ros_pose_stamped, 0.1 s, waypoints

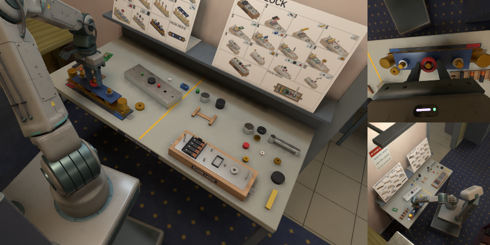R 454 209 91, -7 -10 -99, 23 97 -11, 41. Base. Camera -171 -319 745, 65 15 -75, 34 -94 11
pose: {position: {x: 0.4537, y: 0.2085, z: 0.0909}, orientation: {x: -0.120, y: -0.991, z: 0.055, w: 0.027}}
gripper: {position: 0.0408}
base: {forward: 0.0000, left: 0.0000, turn_left: 0.000}

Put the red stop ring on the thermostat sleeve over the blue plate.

pose: {position: {x: 0.4521, y: 0.2060, z: 0.0887}, orientation: {x: -0.120, y: -0.991, z: 0.049, w: 0.024}}
gripper: {position: 0.0308}
base: {forward: 0.0000, left: 0.0000, turn_left: 0.001}
